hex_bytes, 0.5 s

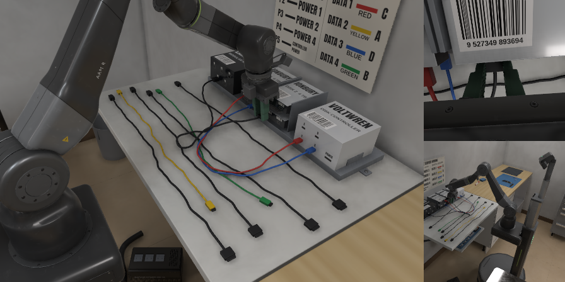R 148 522 843, 14 99 8, 52 0 -86, 23. Base. Camera 575, 0 59 80, 100 -1 0

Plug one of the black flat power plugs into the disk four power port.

85B80480C800800800FFF800800800
